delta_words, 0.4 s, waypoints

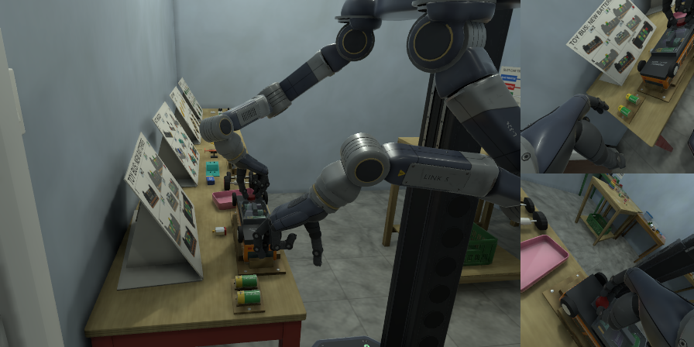R -17 419 997, -1 100 -1, 88 1 47, 17, tips 17 31 124, 24 63 125, 6 62 124, -11 43 56, -22 42 51. L 65 378 605, 0 100 0, 96 0 -30, 90, tips 15 5 124, 23 -99 126, 6 -100 125, -10 -40 66, -21 -39 60. Base. Camera 530, 1 34 94, 100 -2 0

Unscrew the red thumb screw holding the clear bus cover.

R right 1 down 1 away 4 tipaway 1 ccw 37 close 15t497510497i499494498m501496499r500500500l501499501 L near 1 tipaway 0 open 1t500500500i501499500m500500500r500500500l501500501 B500500500
